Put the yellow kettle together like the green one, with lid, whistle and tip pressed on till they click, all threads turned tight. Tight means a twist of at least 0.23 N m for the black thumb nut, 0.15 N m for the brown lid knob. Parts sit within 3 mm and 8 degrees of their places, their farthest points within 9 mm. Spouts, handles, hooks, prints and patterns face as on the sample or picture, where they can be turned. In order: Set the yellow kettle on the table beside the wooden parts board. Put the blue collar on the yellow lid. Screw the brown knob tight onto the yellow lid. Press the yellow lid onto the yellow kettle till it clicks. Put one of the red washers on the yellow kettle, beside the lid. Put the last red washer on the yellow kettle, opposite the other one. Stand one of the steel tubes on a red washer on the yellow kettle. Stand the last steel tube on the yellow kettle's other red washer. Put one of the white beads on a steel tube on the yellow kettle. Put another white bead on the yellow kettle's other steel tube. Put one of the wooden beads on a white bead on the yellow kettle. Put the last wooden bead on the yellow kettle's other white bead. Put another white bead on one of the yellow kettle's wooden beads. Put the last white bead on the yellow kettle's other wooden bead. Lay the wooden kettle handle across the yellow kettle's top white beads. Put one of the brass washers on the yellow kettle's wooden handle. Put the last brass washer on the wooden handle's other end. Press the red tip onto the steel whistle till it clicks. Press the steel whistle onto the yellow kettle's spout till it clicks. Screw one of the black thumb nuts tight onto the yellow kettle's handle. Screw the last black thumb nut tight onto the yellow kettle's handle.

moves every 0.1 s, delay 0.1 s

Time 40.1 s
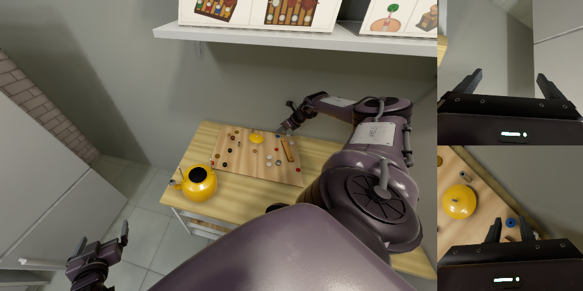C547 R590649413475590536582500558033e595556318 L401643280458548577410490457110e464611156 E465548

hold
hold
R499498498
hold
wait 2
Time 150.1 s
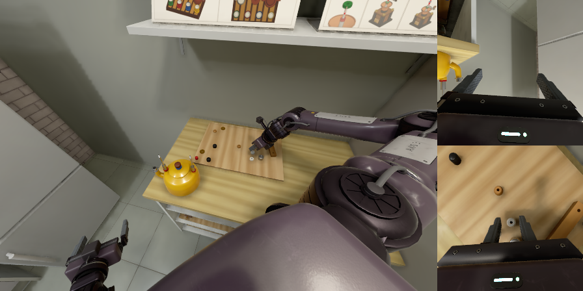C547 R546649379472590534577500563035e607554302 L401642281458548577410490457110e463611156 E465548

R500499498500500500500
hold
R500500499
R500506499
R499513498
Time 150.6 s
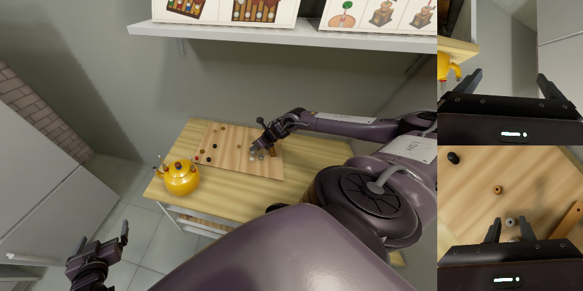C547 R546649379472590534577500563035e607554302 L401642281458548577410490457110e464611157 E465548

R499515498
R500514499
R500513499
R499510499
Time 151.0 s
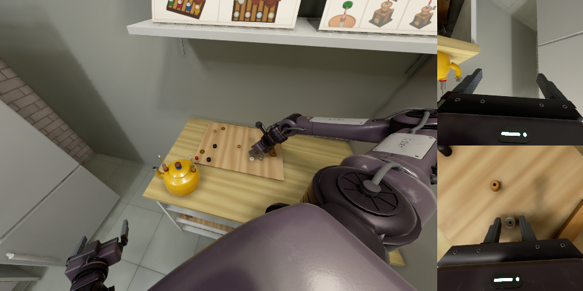C547 R546656379472590534577500563035e605554304 L402642281458548577410490457110e464611157 E465548

R500505498
hold
hold
R500499499500500500465
hold
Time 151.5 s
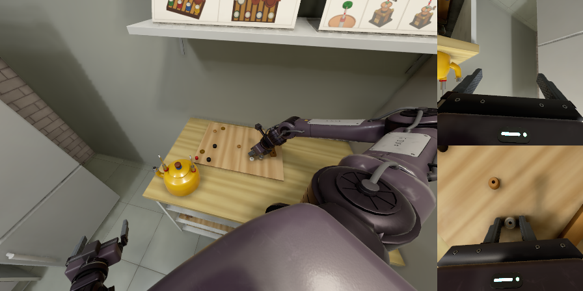C547 R546658379472590534577500563035e605555306 L402642281458548577410490457110e464611157 E465548

hold
hold
hold
hold
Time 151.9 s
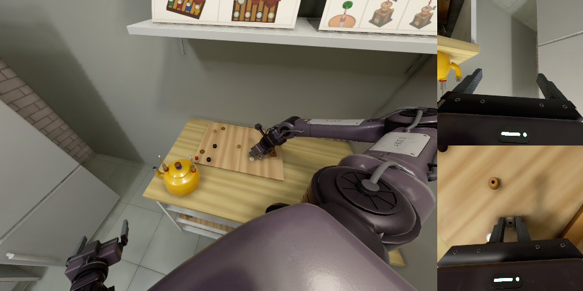C547 R546659379472590534577500563022e605555306 L402642281458548577410490457110e464611157 E465548

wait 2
R499490499
R498480498
R493469495
R484462492e505502491 Le500500501
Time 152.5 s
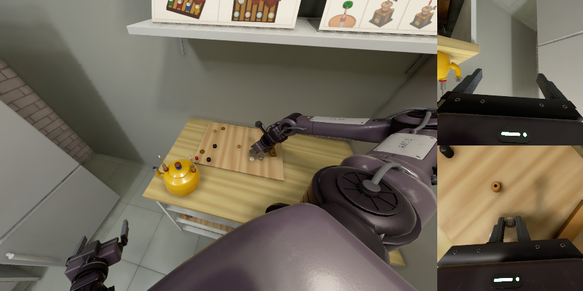C547 R544651378472590534577500563022e606554303 L401642281458548577410490457110e463611156 E465548

R471464487500501500500
R461470483
R458474481
R457474481500501500500
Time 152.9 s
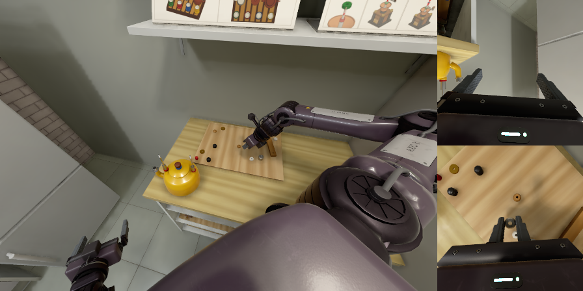C547 R531638373473590534578500563022e606555303 L401643281458547577410490457110e463611157 E465548

R457474481
R458474481
R458474481500501500500
R458473481e472492530
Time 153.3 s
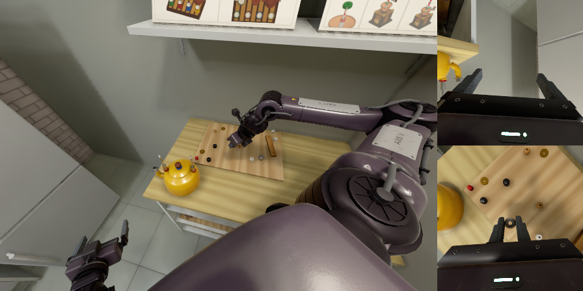C547 R513627365473590535579500562022e601554312 L402643281458548577410490457110e464611157 E465548

R457473481e468487530
R457474481500501500500
R458475480
R458475480499501500500
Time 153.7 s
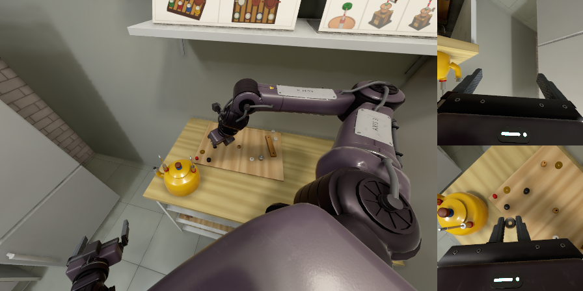C547 R492615356474590535580500560022e583548328 L402643281458548577410490457110e464611157 E465548

R456478480e453474522
R454483479500501500500e449464517
R453489479e445463511
R452496478500501500500e443467506
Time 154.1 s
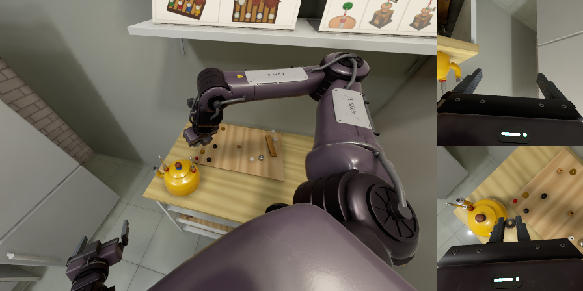C547 R472608348474590535581500559022e561534336 L402643281458547577410490457110e464611156 E465548

R453500478e442474501
R453501479500501501500e444485499
R456502480e447493496
R461502482
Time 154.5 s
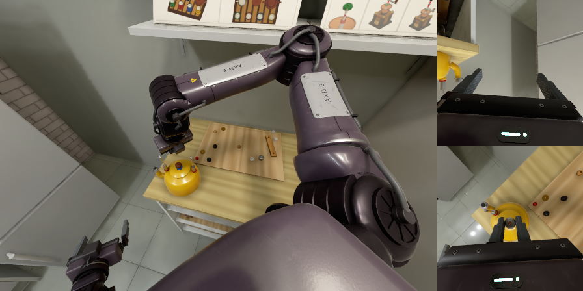C547 R454608340475590535582500558022e542527336 L402643281458548577410490457110e465611157 E465548

R472501486
R484500491
R494500496500501500500
hold
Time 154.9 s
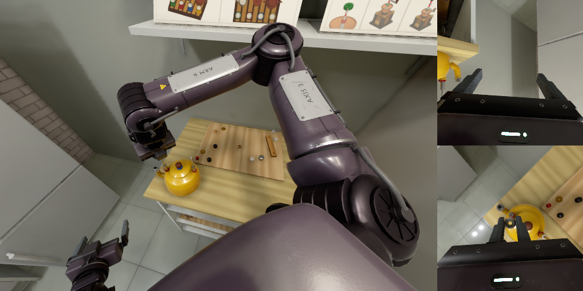C547 R443609336475590535582500558022e528526334 L402643280458548577410491457110e465611157 E465548

hold
hold
R501499499
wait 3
R502499499
hold
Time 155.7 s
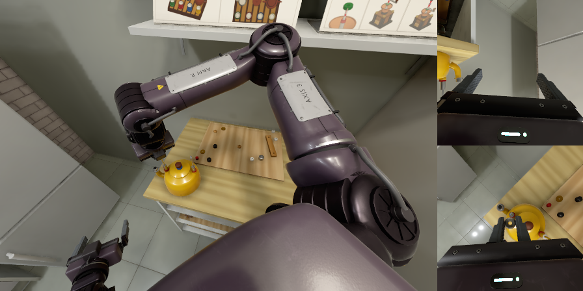C547 R443609336475590536582500557022e526526334 L402643280458548577410490457110e465611156 E465548

hold
hold
R498500504
R496501508
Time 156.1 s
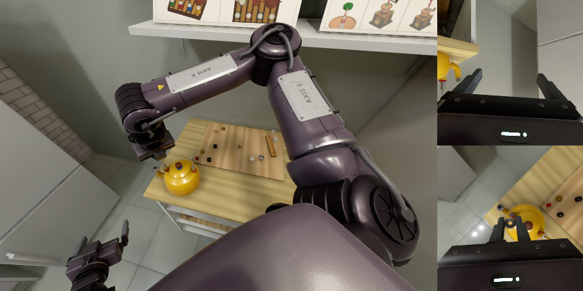C547 R443609336475590536582500557022e526526334 L402643281458548577410490457110e465611157 E465548

R495502509
R496503508
R498503505501500501500
R500502501
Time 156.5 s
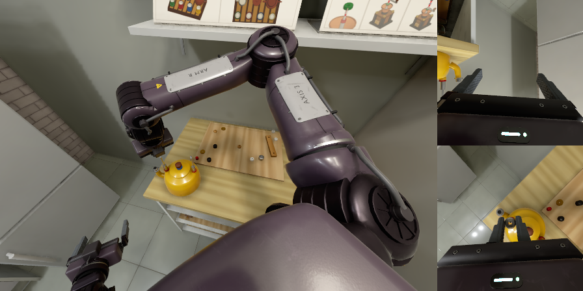C547 R440610340475590536582500557022e526528334 L402643280458548577410490457110e465611156 E465548

R501502499
R501503499
R501504499
R501504499
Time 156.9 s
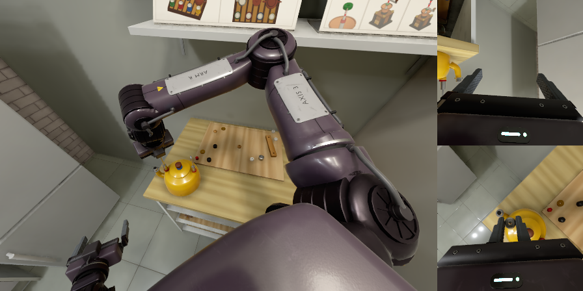C547 R440612340475590536582500557022e525528335 L402643280458547577410490457110e465611156 E465548

hold
R501500499
hold
hold
R500505499
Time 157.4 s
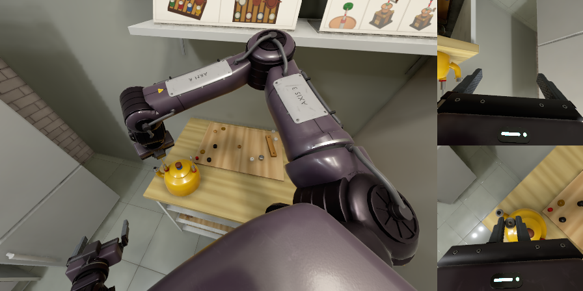C547 R440613340475590536582500557022e525529335 L402643280458547577410490457110e465611156 E465548

R500512499
R501520500
R502525500
R503536500
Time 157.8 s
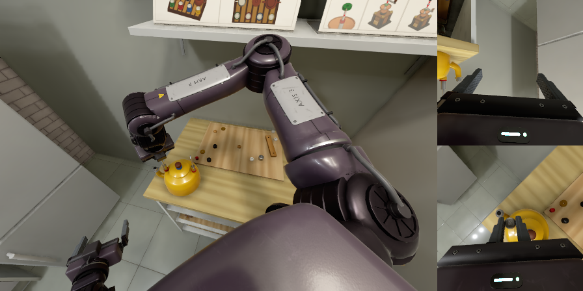C547 R440617340474589537582500557022e524531336 L402643281458547578410490457110e464611157 E465548

R499529502
R501516500
R502508498500500500511
R502503498
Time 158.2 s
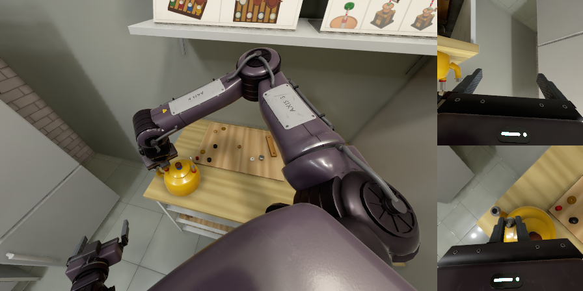C547 R440629340475590536582500557021e523537336 L402643280458548577410491457110e465611156 E465548

hold
R501500499
hold
hold
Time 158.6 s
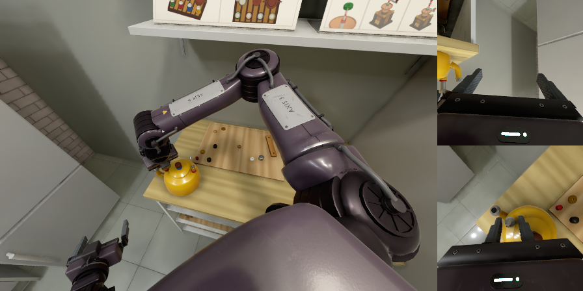C547 R440629340475590536582500557032e522537336 L402643280458548577410490457110e465611156 E465548

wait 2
R501491499e501494499
R501480499e503488498
R501466500e506482497
R502455500500499500503e509478496
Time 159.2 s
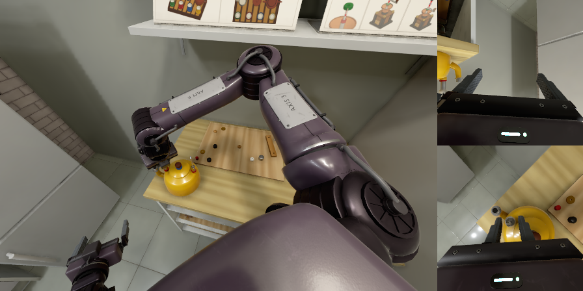C547 R440624340475590536582500557032e524533335 L402643280458548577410490457110e465611156 E465548

R507452501
R516457503500499500500
R531471508500497500500
R545486512500496500500
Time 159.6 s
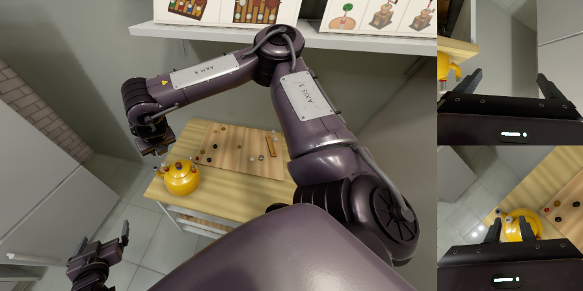C547 R445605341474590536581500559035e535525335 L402643281458548577410491457110e465611157 E465548

R551495514500495500500
R551499514500495500500e558509498
R550502513500495500500e558512493
R549505512500495500500
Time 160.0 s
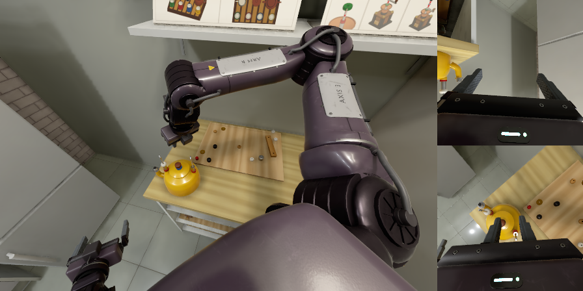C547 R464603346471590534577500564035e555528335 L402643280458548577410490457110e464611156 E465548

R548512512500496499500
R547518512500496499500
R544524512500496500500
R542527511500496500500
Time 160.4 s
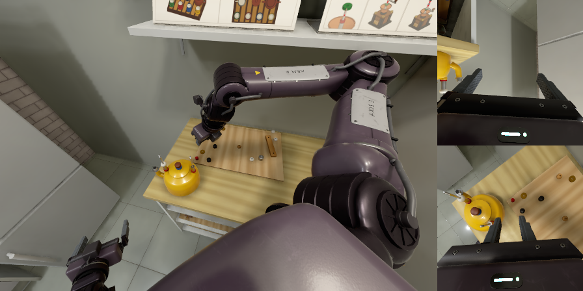C547 R488609353469590531571500570035e585541326 L402643281458547577410490457110e464611157 E465548

R541529510500496499500
R541529510500496500500
R541529510500496500500
R541529510501496500500
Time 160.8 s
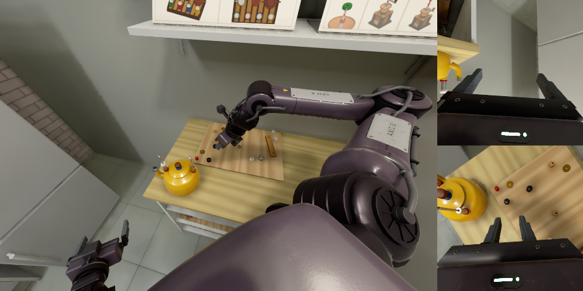C547 R504621357467590529568501574035e597551316 L402643281458548577410490457110e464611156 E465548

R540529510501496500500
R540529510500496500500e517518471
R540529510500496500500e513515475
R539528510500496500500e510510479
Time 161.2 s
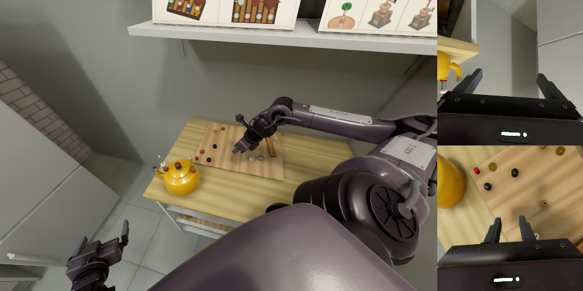C547 R522634362466590527563501578035e606559303 L402643281458548577410490457110e464611157 E465548

R538527508500496499500
R534524508501496500500
R525517505e503494495
R514509503500499500500
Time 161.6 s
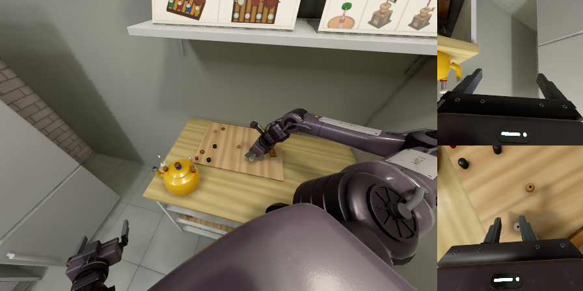C547 R538646367464590525558501581035e610562295 L401643281458548577410490457110e464611157 E465548

R506504501
hold
hold
hold
